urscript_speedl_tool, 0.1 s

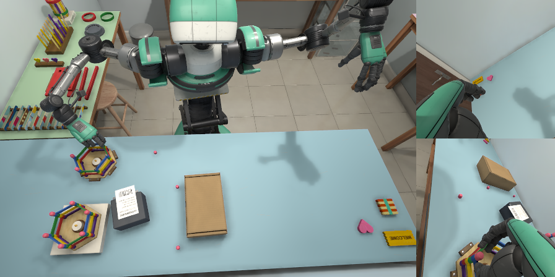R -464 803 427, 0 100 -2, 83 -1 -56, 24, tips 15 27 125, 23 66 125, 7 66 126, -10 41 64, -22 40 58. L 492 512 530, 0 100 -1, -20 1 98, 96, tips 15 12 123, 21 -106 124, 4 -106 125, -13 -107 122, -28 -104 102. Base. Camera 912, 1 88 48, 100 -1 0

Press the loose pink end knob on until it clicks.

speedl(in_tool([-0.020, -0.031, -0.040, 0.00, 0.00, 0.00]), a=5) # right
rq_move(192) # right
set_thumb([0.000, 0.000, 0.000]) # right
set_index([0.000, 0.000, 0.000]) # right
set_middle([0.000, 0.000, 0.000]) # right
set_ring([0.000, 0.000, 0.000]) # right
set_little([0.007, -0.001, 0.010]) # right
speedl(in_tool([0.000, 0.000, 0.000, 0.00, 0.00, 0.00]), a=5) # left
rq_move(0) # left
set_thumb([0.000, 0.000, 0.000]) # left
set_index([0.000, 0.000, 0.000]) # left
set_middle([0.000, 0.000, 0.000]) # left
set_ring([0.000, 0.000, 0.000]) # left
set_little([0.000, 0.000, 0.000]) # left
set_base([0.000, 0.000, 0.00])
